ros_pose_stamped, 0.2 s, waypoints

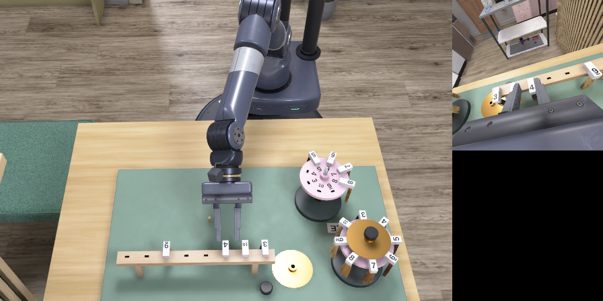R 783 -150 132, 83 1 -56, 1 -100 -1, 30. Base. Camera 1304 -160 1144, -60 1 -80, 1 100 0
pose: {position: {x: 0.7834, y: -0.1495, z: 0.1319}, orientation: {x: -0.883, y: -0.002, z: -0.470, w: 0.005}}
gripper: {position: 0.0300}
base: {forward: 0.0000, left: 0.0000, turn_left: 0.000}

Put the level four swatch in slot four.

pose: {position: {x: 0.7834, y: -0.1495, z: 0.1299}, orientation: {x: -0.882, y: -0.003, z: -0.471, w: 0.004}}
base: {forward: 0.0005, left: -0.0004, turn_left: 0.000}
